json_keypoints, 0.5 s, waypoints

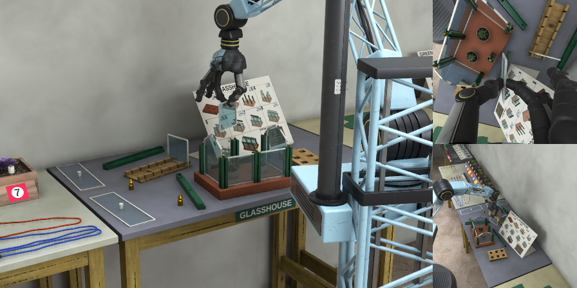R 700 318 256, 5 3 -100, 66 75 6, 0, tips 0 -12 175, 30 94 177, 0 9 177, -30 94 176. Base. Camera -1418 648 792, 94 -13 -31, -14 -99 -1
{"arm": {"points": [693.5, 314.3, 375.9, 693.5, 310.9, 255.5, 706.7, 325.9, 256.7], "thumb": [0.0, -12.5, 175.0], "index": [30.3, 94.0, 176.5], "middle": [0.0, 8.7, 177.4], "ring": [-30.3, 94.5, 176.3]}, "base": [0.0, 0.0, 0.000]}

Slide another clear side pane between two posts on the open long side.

{"arm": {"points": [665.8, 247.2, 377.3, 665.5, 247.0, 256.9, 684.0, 254.3, 258.5], "thumb": [0.0, -0.2, 169.2], "index": [30.3, 94.2, 176.7], "middle": [0.0, -10.7, 167.0], "ring": [-30.3, 94.6, 176.2]}}
